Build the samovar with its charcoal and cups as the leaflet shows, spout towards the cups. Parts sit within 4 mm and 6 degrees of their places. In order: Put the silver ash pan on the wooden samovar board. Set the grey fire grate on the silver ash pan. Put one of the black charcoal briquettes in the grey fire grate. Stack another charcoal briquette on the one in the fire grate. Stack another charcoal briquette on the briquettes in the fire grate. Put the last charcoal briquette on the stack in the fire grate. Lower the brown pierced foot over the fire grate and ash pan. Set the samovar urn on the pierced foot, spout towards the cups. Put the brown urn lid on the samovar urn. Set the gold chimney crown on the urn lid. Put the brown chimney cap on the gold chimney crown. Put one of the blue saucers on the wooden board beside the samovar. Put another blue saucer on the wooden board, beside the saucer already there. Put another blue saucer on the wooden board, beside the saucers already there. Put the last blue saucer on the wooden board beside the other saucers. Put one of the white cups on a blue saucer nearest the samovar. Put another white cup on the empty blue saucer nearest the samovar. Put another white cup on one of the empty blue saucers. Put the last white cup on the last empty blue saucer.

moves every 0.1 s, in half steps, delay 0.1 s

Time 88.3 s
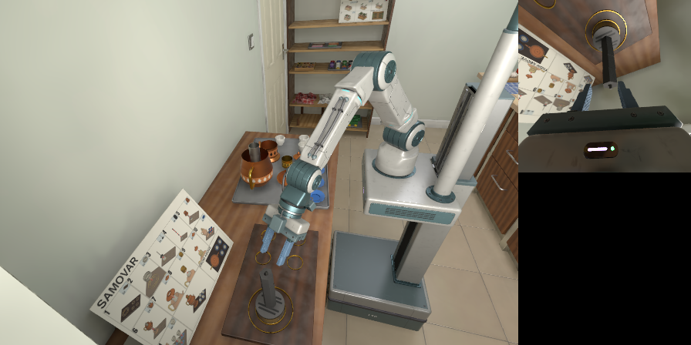C538 R494650350459582459570500429048e570560428

R510500616498516502500
R504510618498518502500
R504514618498518502500
R504514618498518502500
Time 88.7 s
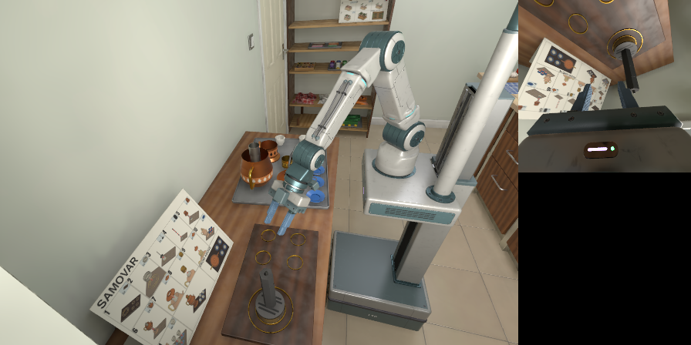C538 R496650374453580463561500421048e578550439

R505512620498518502500
R504512618496518503540
R504512618497518505540
R504514618499518504540
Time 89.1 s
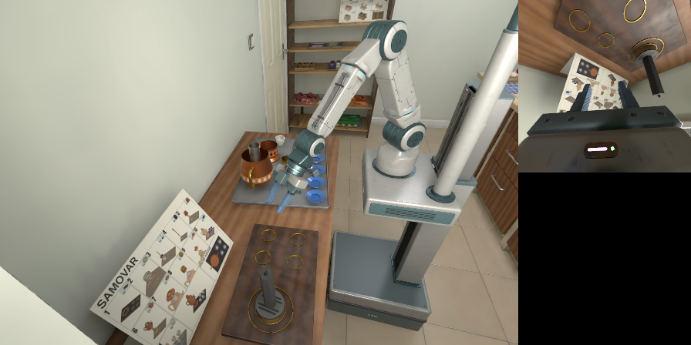C538 R497653399447578468551499414065e582546448

R506512617499518504529
R506512617498518502500
R505512620498518502500
R504512618499518504500
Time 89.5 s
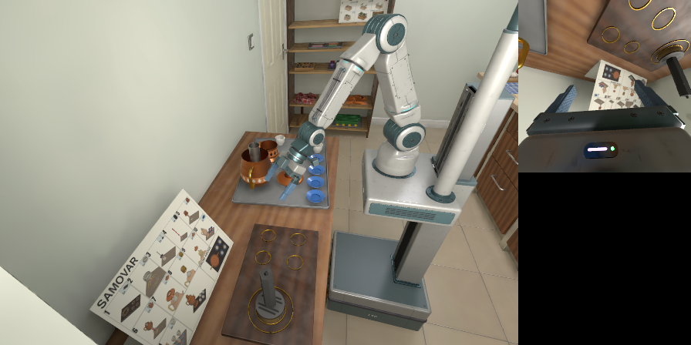C538 R498655423441577474539499408110e586543458

R504512618499518504500
R504514618499518504500
R505514620499518504500
R507514619501518504500
